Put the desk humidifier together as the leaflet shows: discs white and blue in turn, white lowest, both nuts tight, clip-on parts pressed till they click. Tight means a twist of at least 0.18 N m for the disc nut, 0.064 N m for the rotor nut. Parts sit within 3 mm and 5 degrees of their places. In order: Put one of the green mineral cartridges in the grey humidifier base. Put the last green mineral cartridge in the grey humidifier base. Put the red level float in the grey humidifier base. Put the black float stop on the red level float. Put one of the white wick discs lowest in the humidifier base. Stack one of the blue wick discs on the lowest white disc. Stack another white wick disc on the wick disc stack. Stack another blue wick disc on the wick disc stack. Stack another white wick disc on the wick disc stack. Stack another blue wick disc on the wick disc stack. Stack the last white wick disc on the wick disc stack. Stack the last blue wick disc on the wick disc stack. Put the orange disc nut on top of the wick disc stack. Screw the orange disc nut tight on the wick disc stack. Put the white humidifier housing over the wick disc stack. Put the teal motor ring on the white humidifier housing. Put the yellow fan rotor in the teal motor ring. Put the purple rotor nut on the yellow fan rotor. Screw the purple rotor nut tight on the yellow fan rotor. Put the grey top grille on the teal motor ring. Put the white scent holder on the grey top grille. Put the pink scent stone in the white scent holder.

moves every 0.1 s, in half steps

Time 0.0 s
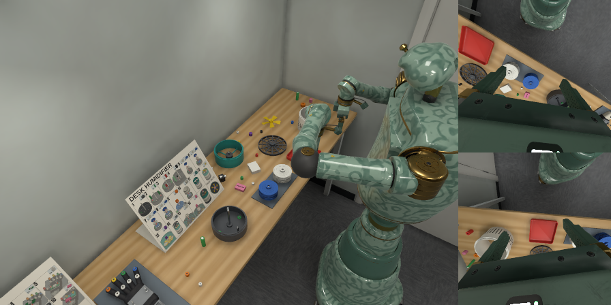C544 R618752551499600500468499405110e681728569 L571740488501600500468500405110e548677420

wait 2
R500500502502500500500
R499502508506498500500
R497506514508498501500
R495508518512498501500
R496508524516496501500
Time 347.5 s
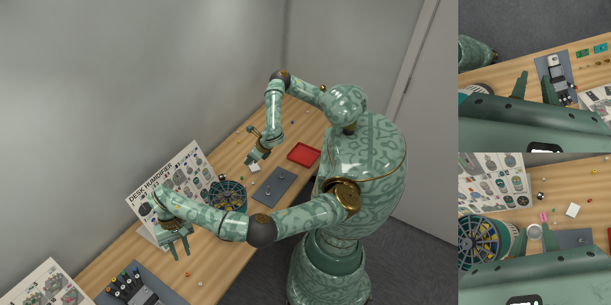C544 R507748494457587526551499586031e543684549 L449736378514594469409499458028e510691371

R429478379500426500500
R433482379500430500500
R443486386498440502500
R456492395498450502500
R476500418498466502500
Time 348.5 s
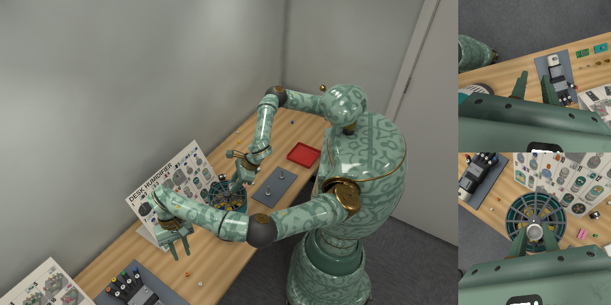C544 R489746456450586493486500599031e536691529 L449736378514594469409499458028e510691371

hold
hold
hold
R486502497
R474504496
R471512494
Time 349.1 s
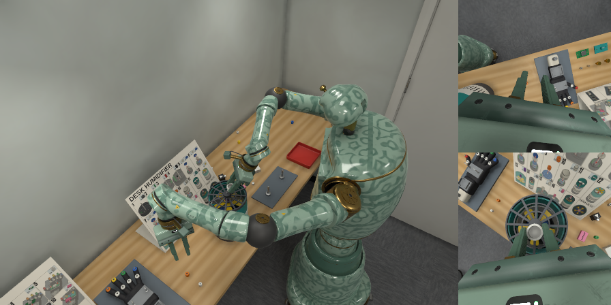C544 R486746455451587493486500599031e536692528 L449736378514594469409499458028e510691371

R478516496
R488512499
R498506500
hold
hold
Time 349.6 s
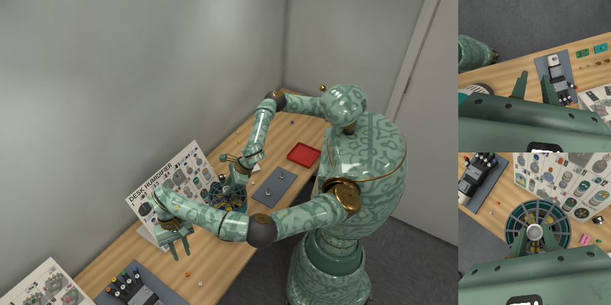C544 R483749455450586493486500599031e535695526 L449736378514594469409499458028e510691371

hold
R502502500
R502508500
R502510500
R502514500
R502516500
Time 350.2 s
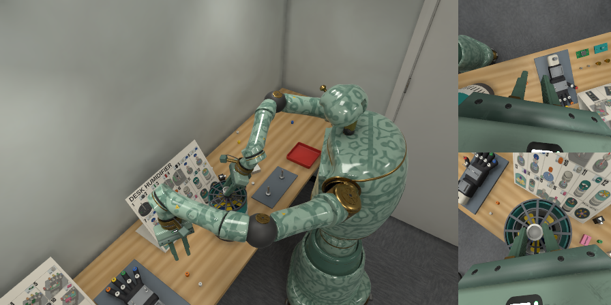C544 R483750455449586493486500599031e535695526 L449736378514594469409499458028e510690371

R502518500
R502518500
R502524500
R500500500500500498500
hold
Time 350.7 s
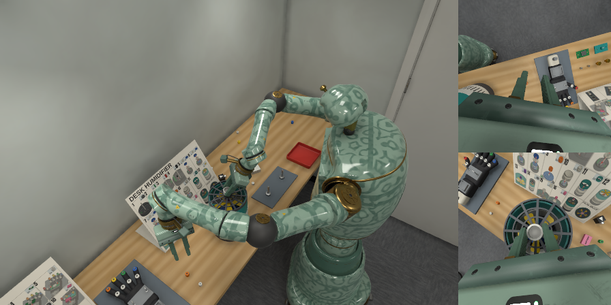C544 R483751455449586492486501599031e535696527 L449736378514594469409499458028e510691372

hold
hold
hold
R502500500
R502500500502498498500
R504500498
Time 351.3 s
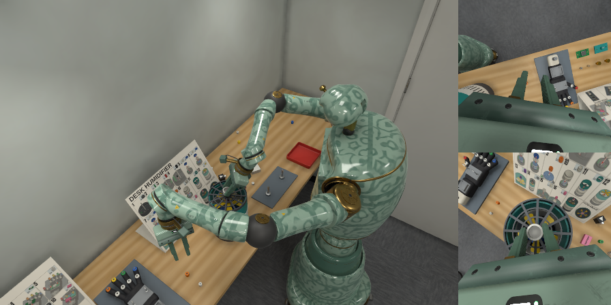C544 R483751455450586492486501599031e535696526 L449736378514594469409499458028e510691371

hold
R502500498
hold
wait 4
R498500498
hold
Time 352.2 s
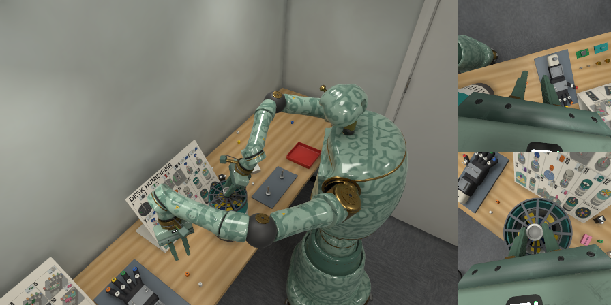C544 R483751454450587492485500599031e535696526 L449736378514594469409499458028e510691371

R500500500
hold
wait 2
R500500500500500500515
R500500500500500500511
hold
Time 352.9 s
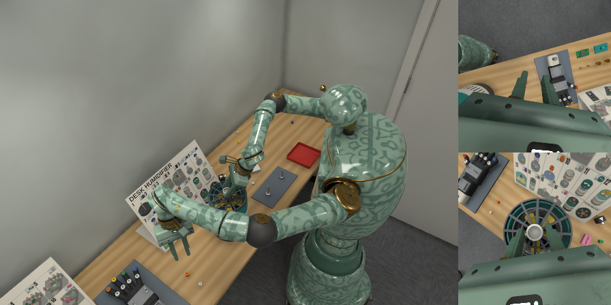C544 R483751454451587492485500599042e535696526 L449736378514594469409499458028e510691371

hold
R502490500
R502474502
R498462502
R494460502
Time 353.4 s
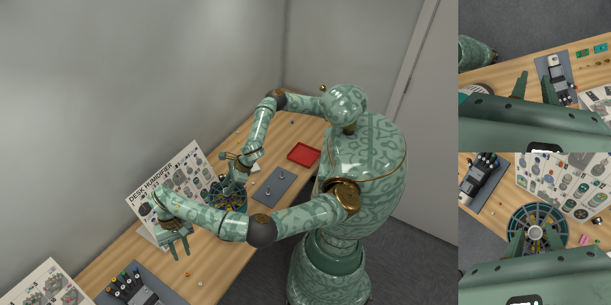C544 R483745454451587492485500599042e536693526 L449736378514594469409499458028e510690371

R487468517
R479482544
R474500576
R476518602
R481530618
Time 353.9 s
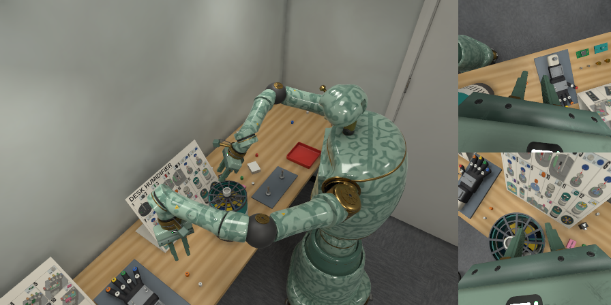C544 R477744472450586492485501599042e537693538 L449736378514594469409500458028e510691371

R487536621502500500500
R493542623
R499542622
R503544624
R505544624
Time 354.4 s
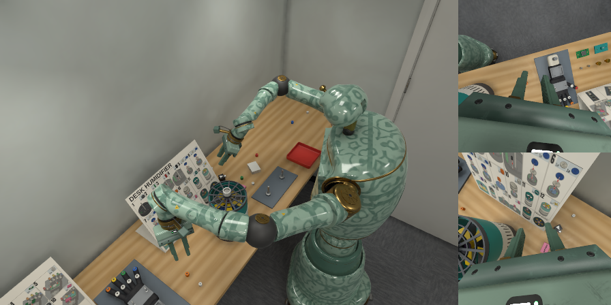C544 R475756505450586492485500599042e546700564 L449736378514594469409500458028e510691371

R511544621
R515544621
R519542621
R523542623
R525540622
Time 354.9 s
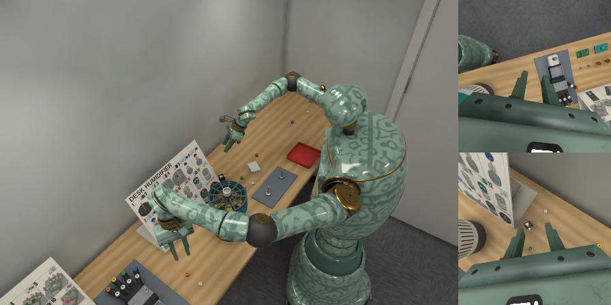C544 R480767538450586492485500599042e563709584 L449736378514594469409500458028e510691371

R529540620502502498500
R533540618502506498500
R537538618500514500500
R541536619500520500500e565510531
R543536621500526500500
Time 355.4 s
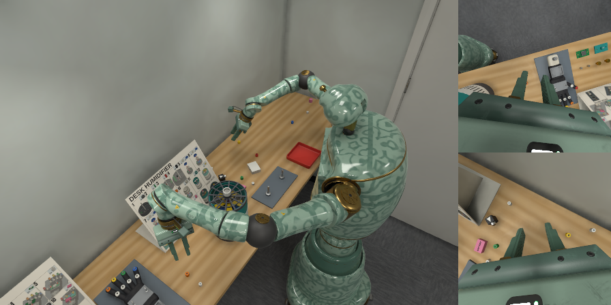C544 R489778570450586498496500600042e581714595 L449736378514594469409499458028e510690371

R547534619500530500500
R551534616502532498500
R557532620502536498500
R559528618500538500500
R563526616500538500500
